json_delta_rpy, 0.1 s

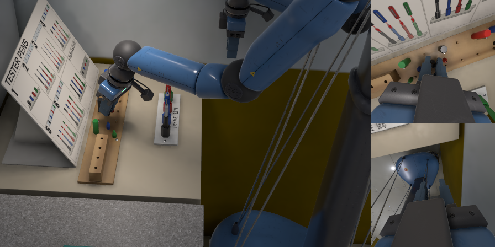R 233 -236 1006, 1 0 -100, 0 -100 0, 30. L 574 -61 907, 30 -17 -94, -50 -87 0, 14. Base. Camera 358 1171 1943, 0 -75 -66, -100 -4 5

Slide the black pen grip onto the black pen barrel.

{"left": {"position": {"x": -12.0, "y": 4.0, "z": 13.2}, "rotation": {"roll": 0.0, "pitch": 0.0, "yaw": -0.9}, "grip": 0.00}}
